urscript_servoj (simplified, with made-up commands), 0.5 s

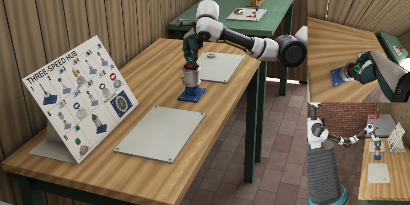R joints 55 -6 65 -40 -101 62, 624 -279 151, 0 1 -100, 32 -95 -1, 27, tips 16 26 125, 24 68 126, 6 68 125, -10 43 56, -22 42 51. Torso joints 307. Base. Camera 751 1228 735, 2 -89 -45, -100 1 -6
servoj([0.9527, -0.0983, 1.1337, -0.6950, -1.7700, 1.0893])
rq_move(183)
set_thumb([0.016, 0.026, 0.125])
set_index([0.024, 0.068, 0.126])
set_middle([0.006, 0.068, 0.125])
set_ring([-0.010, 0.043, 0.056])
set_little([-0.022, 0.042, 0.051])
set_torso([0.307])
set_base([0.000, 0.000, 0.0000])

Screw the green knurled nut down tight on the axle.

servoj([0.7975, 0.0924, 1.5409, 0.0023, -1.6294, 0.1121])
rq_move(182)
set_ring([-0.010, 0.041, 0.064])
set_little([-0.021, 0.040, 0.056])
set_base([0.000, 0.000, 0.0001])
